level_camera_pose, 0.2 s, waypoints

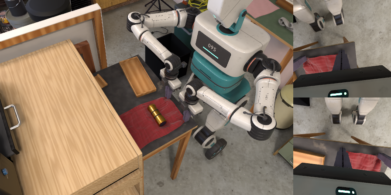R 125 1051 782, 0 100 0, 50 0 -87, 2. L 210 1051 636, 0 100 0, 50 0 -87, 2. Base. Camera 1064, 0 81 59, 100 -1 0
R531763446500600500550500413002 L553763409500600500550500413002 B500500500

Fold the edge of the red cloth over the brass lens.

R529758446499600500550500413001 L550758409500600499550500413002 B499500500
